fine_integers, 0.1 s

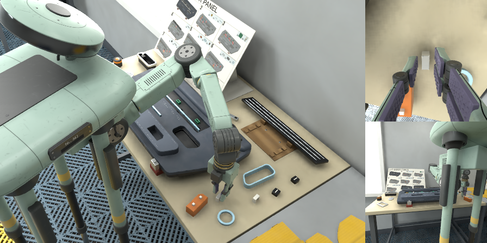R 351 -380 864, 1 0 -100, 1 -100 0, 24. Base. Camera -319 -746 1903, 57 45 -69, 62 -78 0
35057,-37999,86387,-31401,-176,-82,2401,0,0,0

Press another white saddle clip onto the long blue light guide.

35073,-37859,85587,-31405,-173,-86,2400,-4,13,1
